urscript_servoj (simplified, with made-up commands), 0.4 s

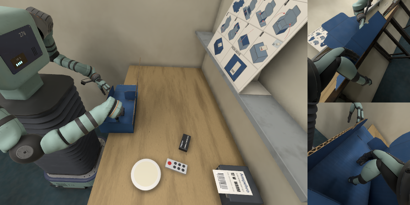R joints 38 24 -38 87 89 -85 -22, 442 -48 816, 0 -3 -100, 5 100 -3, 49, tips 12 9 105, 18 69 106, 3 71 105. L joints -25 29 -16 121 60 -23 -33, 309 181 798, 42 -28 -86, -73 47 -50, 70, tips 12 2 104, 18 -80 105, 4 -80 105. Torso joints 287. Base. Camera 618 -539 1405, 1 73 -68, 100 2 3
right: servoj([0.6563, 0.4252, -0.6620, 1.5103, 1.5453, -1.4799, -0.3764])
right: rq_move(101)
right: set_thumb([0.012, 0.009, 0.105])
right: set_index([0.018, 0.069, 0.106])
right: set_middle([0.003, 0.071, 0.105])
left: servoj([-0.4361, 0.5077, -0.2837, 2.1070, 1.0484, -0.4090, -0.5803])
left: rq_move(33)
left: set_thumb([0.012, 0.002, 0.104])
left: set_index([0.018, -0.080, 0.105])
left: set_middle([0.004, -0.080, 0.105])
set_torso([0.287])
set_base([0.000, 0.000, 0.0000])

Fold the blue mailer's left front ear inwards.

right: servoj([0.6586, 0.4159, -0.6760, 1.4850, 1.5252, -1.4817, -0.3784])
right: rq_move(89)
right: set_index([0.018, 0.073, 0.106])
right: set_middle([0.003, 0.073, 0.106])
left: servoj([-0.3469, 0.2944, -0.1915, 2.1021, 0.8688, -0.6899, -0.3574])
left: set_thumb([0.013, 0.002, 0.104])
left: set_index([0.017, -0.081, 0.105])
left: set_middle([0.003, -0.082, 0.105])
set_base([0.000, 0.000, -0.0002])
